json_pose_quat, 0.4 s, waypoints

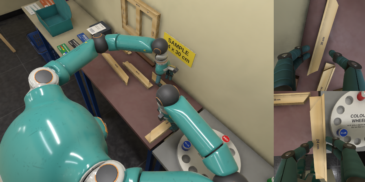R 406 -164 132, 20 -2 -98, 0 -100 2, 29, tips 0 -24 145, 12 22 146, -12 22 146. L 584 43 62, 13 -16 -98, -97 -22 -9, 51, tips 0 35 145, 12 -33 146, -12 -33 147. Base. Camera 65 -372 863, 37 46 -81, 79 -62 0
{"right": {"position": [0.406, -0.164, 0.132], "rotation": [0.010, 0.995, 0.001, 0.102], "gripper": 0.029, "thumb": [0.000, -0.024, 0.145], "index": [0.012, 0.022, 0.146], "middle": [-0.012, 0.022, 0.146]}, "left": {"position": [0.584, 0.043, 0.062], "rotation": [0.021, 0.775, -0.624, 0.102], "gripper": 0.051, "thumb": [0.000, 0.035, 0.145], "index": [0.012, -0.033, 0.146], "middle": [-0.012, -0.033, 0.147]}, "base": [0.000, 0.000, 0.000]}

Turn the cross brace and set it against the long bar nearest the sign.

{"right": {"position": [0.406, -0.163, 0.132], "gripper": 0.015, "thumb": [0.000, 0.009, 0.128], "index": [0.012, -0.004, 0.136], "middle": [-0.012, -0.004, 0.135]}, "left": {"position": [0.586, 0.123, 0.084], "rotation": [0.003, 0.909, -0.378, 0.174], "index": [0.012, -0.034, 0.146], "middle": [-0.012, -0.034, 0.147]}}
